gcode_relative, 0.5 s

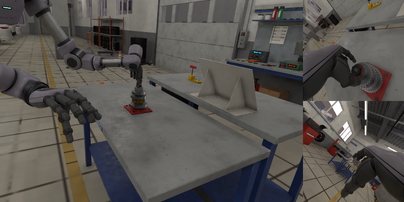R 537 -239 259, 66 -28 -70, 68 -19 71, 96, tips 15 -12 123, 26 105 124, 5 106 125, -16 106 122, -40 102 103. L 473 518 169, 1 0 -100, 18 -98 0, 31, tips 15 -15 124, 23 -78 125, 5 -44 74, -11 -40 66, -27 -38 60. Base. Camera 768 -604 484, -17 92 -34, 98 20 7

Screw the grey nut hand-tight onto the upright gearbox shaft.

T2 G91 G1 X-0.5 Y-0.2 Z-0.3 A-0.1 B-0.2 C0.2 S23.7
T2 M100 (thumb) 0.2 -5.7 -0.1
T2 M100 (index) -1.2 5.7 -0.1
